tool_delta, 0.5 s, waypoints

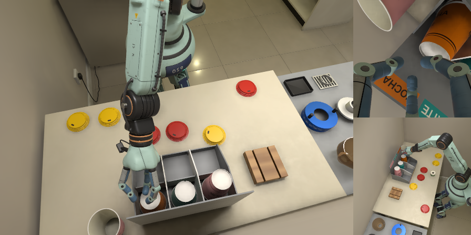R -89 627 106, -1 68 -74, 94 26 23, 30, tips 0 -23 147, 20 12 147, -20 11 147. Base. Camera 823, 0 88 48, 100 0 0

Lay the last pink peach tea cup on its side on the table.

R519435541484480514500t500500500i500500500m500500500 B499500500
